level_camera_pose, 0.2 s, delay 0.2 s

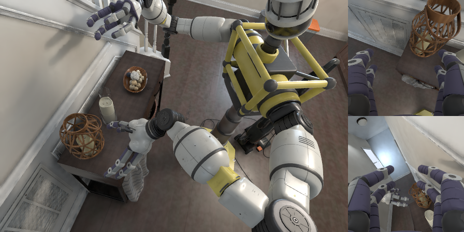R -233 522 762, -41 -1 -91, -82 43 36, 75, tips 29 -50 235, 29 51 234, -29 51 235, -29 -51 234. L -164 874 366, -70 71 -9, -13 0 99, 202, tips 30 117 235, 29 -117 235, -29 -117 235, -29 117 235. Camera 1106, 11 83 55, 99 -13 0
R442631441459499409418543536075t500500500i500500500m500500500r500500500 L459718341430571491487500599202t500500500i500500500m500500500r500500500

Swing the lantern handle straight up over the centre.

L452713340430570491487500599202i500499500r500500501
